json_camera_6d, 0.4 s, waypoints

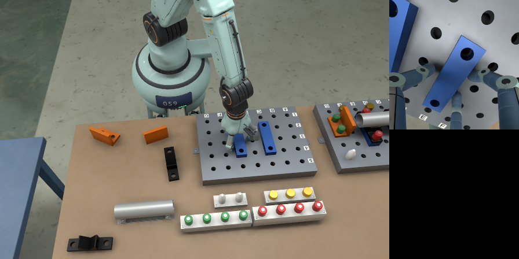R 145 35 1090, 11 58 81, -99 12 4, 53, tips 0 -43 147, 24 19 144, -24 19 144. Base. Camera 961, -3 -59 -81
{"arm": {"position": [0.145, 0.035, 1.090], "rotation": [0.078, 0.806, -0.586, -0.991, 0.125, 0.040], "gripper": 0.053, "thumb": [0.000, -0.043, 0.147], "index": [0.024, 0.019, 0.144], "middle": [-0.024, 0.019, 0.144]}, "base": [0.000, 0.000, 0.000]}

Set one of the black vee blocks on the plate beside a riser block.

{"arm": {"position": [0.139, 0.023, 1.073], "rotation": [0.078, 0.807, -0.586, -0.991, 0.125, 0.040], "gripper": 0.066, "thumb": [0.000, -0.039, 0.147], "index": [0.037, 0.020, 0.147], "middle": [-0.037, 0.020, 0.147]}, "base": [0.000, 0.000, 0.000]}
